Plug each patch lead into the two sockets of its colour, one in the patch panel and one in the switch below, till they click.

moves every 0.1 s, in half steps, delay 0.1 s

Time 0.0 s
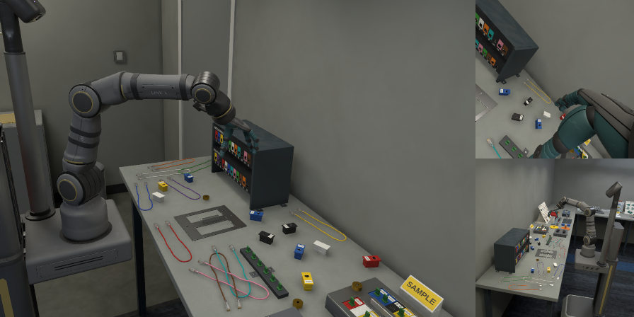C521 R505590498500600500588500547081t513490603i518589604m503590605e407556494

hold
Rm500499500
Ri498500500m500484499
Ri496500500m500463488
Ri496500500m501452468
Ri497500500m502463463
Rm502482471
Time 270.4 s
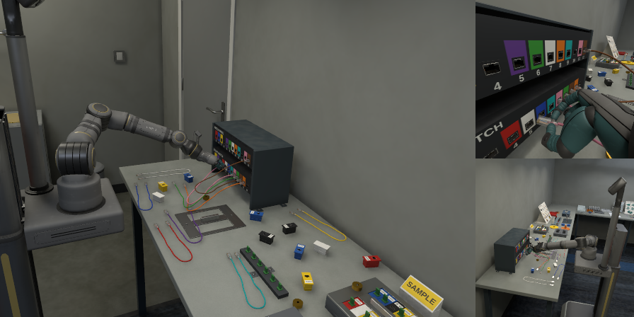C521 R489645614551571549571499429002t515528590i517548592m505538552e373591585

R502342472506516492500t502512494i501488492
R500362464505522489500t502514493i501486491
R502394448507530483500t502515491i503485490
R502430426511544474500t502516491i503485489
R505464409515554467500
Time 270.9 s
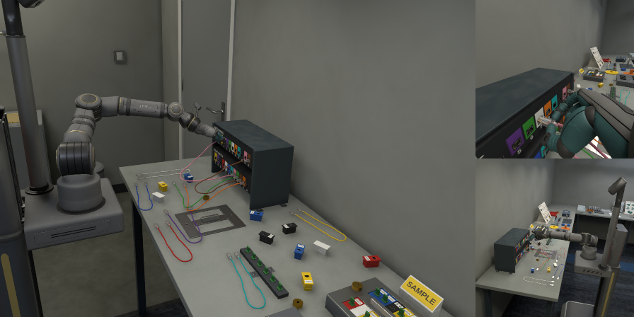C521 R490616607563565543559496420002t515529590i516548592m505538552e368588583

R505500397516562462500
R510532398516562462500
R518562406514554469500
R533578421511542476500t502515492i502485490
R547580438509528484500t502510495i502489493
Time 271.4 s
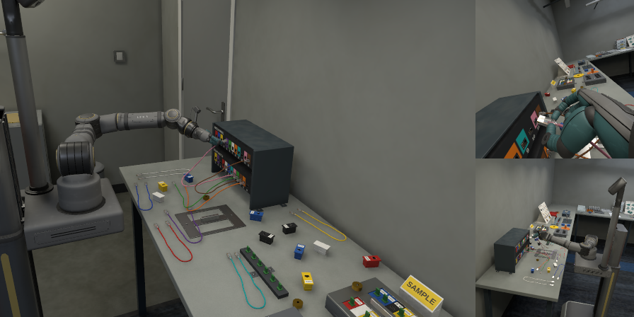C521 R492619587588543519523496403002t515529590i516548592m505538552e368611588

R552572456504516491500t502507496i501492495
R545554473
R533536484
R520518492t501508497
hold
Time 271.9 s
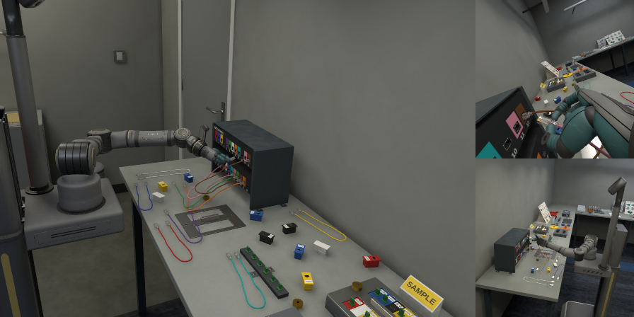C521 R501631580592537511513497401002t515528590i516548592m505538552e376619588

hold
hold
hold
hold
R515498506502502504500
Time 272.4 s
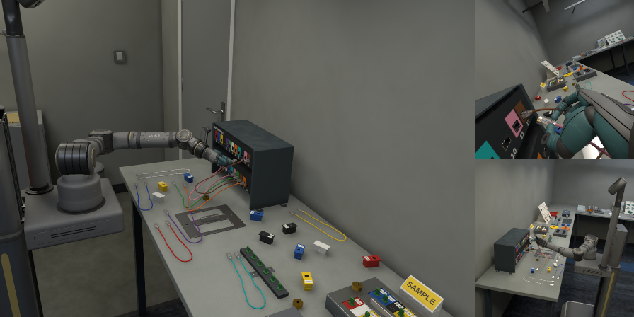C521 R501631580592537511513497401002t515528591i516548592m505538552e377619588

R531496514503504507500
R542496519505504511500
R544496521505504511500
R536496515
R525498510
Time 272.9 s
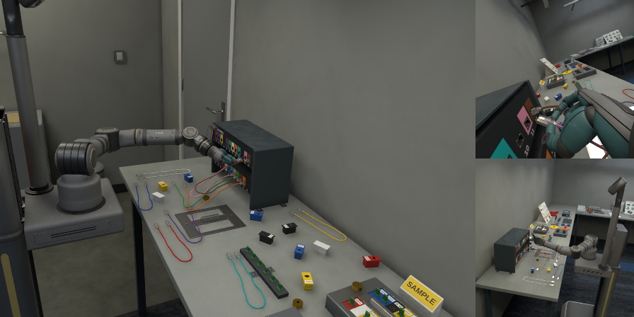C521 R507631583590542510510500401002t515528590i516548592m505538552e386616588

hold
R506500502501500503500
R504498498498498511500
R504498498496496524500
R501496498493496539500
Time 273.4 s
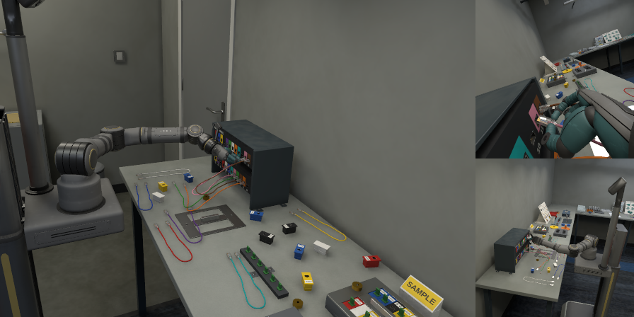C521 R510631584589545509510500401002t515528590i516548592m505538552e388613588

R501494498492498550500
R503492499490498556500
R503488499490498554500
R503488499492496543500t501509496i501491495
R503486499495494533500t501511495i501490494
